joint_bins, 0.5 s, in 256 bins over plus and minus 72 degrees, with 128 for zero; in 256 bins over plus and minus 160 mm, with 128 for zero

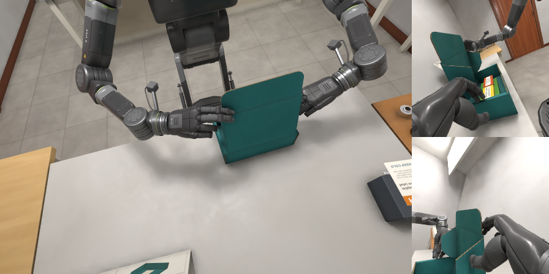R joints 32 34 -40 95 134 -36 -59, 462 -11 1008, 1 89 -46, 49 39 78, 55, tips 15 13 124, 24 83 125, 6 82 125, -10 40 66, -21 39 60. L joints 27 53 -32 89 115 -68 -65, 412 228 889, -7 -41 -91, -28 88 -38, 30, tips 15 -24 125, 24 -69 126, 6 -69 126, -10 -40 66, -22 -39 59. Torso joints 334. Base. Camera 763 -57 1467, -49 -1 -87, 20 97 -12

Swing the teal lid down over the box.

114 125 136 132 130 122 103 139 128 128 129 128 126 128 128 128 128 128 128 128 128 128 128 109 133 140 143 126 148 104 79 128 128 128 128 128 128 128 128 128 128 128 128 128 128 128 128 128 128 128
